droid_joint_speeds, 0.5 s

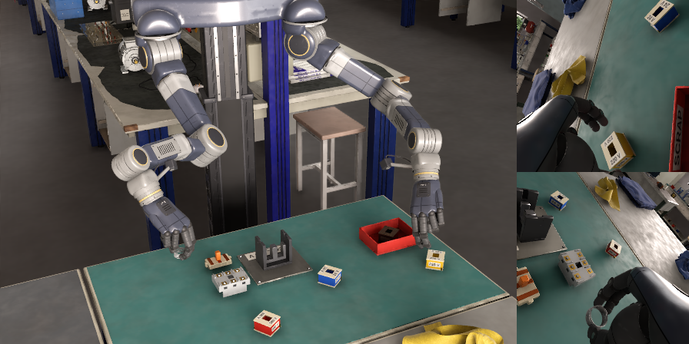R joints -17 49 60 75 -5 -93 -76, 577 -244 101, 0 0 -100, 77 64 0, 23, tips 16 28 124, 24 66 125, 6 65 124, -10 43 56, -22 41 51. L joints 54 60 -75 60 66 -49 -40, 632 363 72, 14 22 -97, -83 56 1, 59, tips 15 -9 124, 23 -84 125, 6 -84 125, -10 -40 66, -21 -39 60. Torso joints 620. Base. Camera 1966 -331 975, -88 18 -44, 22 98 -3

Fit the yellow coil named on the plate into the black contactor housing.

[0.00, 0.00, 0.00, 0.00, 0.00, 0.00, 0.00, 0.92, 0.000, 0.000, 0.000, 0.000, 0.000, 0.000, 0.000, 0.000, 0.000, 0.000, 0.000, 0.000, 0.000, 0.000, 0.000, -0.23, 0.05, 0.11, -0.41, 0.10, 0.11, -0.14, 0.38, 0.000, 0.000, 0.000, 0.000, 0.000, 0.000, 0.000, 0.000, 0.000, 0.000, 0.000, 0.000, 0.000, 0.000, 0.000, 0.000, 0.000, 0.000, 0.000]
